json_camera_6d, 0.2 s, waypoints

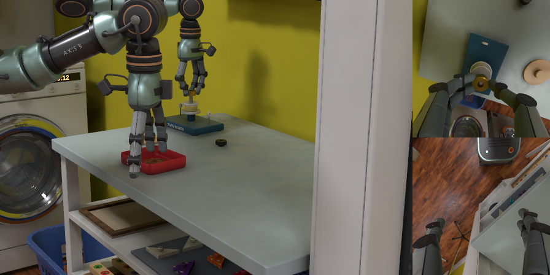R -103 31 1178, 0 96 27, 18 -26 95, 126, tips 0 -75 146, 12 74 147, -12 74 147. L -45 -136 1959, 0 96 27, -61 21 -77, 20, tips 0 20 145, 12 -18 146, -12 -18 147. Base. Camera 503, 0 -96 -27
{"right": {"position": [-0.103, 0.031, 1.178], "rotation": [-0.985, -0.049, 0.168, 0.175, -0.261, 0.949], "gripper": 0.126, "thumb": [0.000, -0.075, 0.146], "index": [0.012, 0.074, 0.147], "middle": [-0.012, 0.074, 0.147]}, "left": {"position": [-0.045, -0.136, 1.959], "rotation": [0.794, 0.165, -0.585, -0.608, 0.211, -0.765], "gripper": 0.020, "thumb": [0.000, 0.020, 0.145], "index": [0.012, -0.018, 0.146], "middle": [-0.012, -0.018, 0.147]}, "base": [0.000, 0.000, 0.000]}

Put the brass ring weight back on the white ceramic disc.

{"right": {"position": [-0.103, 0.031, 1.177], "rotation": [-0.985, -0.048, 0.168, 0.175, -0.262, 0.949], "gripper": 0.126, "thumb": [0.000, -0.075, 0.146], "index": [0.012, 0.074, 0.147], "middle": [-0.012, 0.074, 0.147]}, "left": {"position": [-0.046, -0.135, 1.957], "rotation": [0.794, 0.167, -0.585, -0.608, 0.211, -0.765], "gripper": 0.005, "thumb": [0.000, 0.006, 0.140], "index": [0.012, -0.009, 0.143], "middle": [-0.012, -0.005, 0.143]}, "base": [0.000, 0.000, 0.000]}
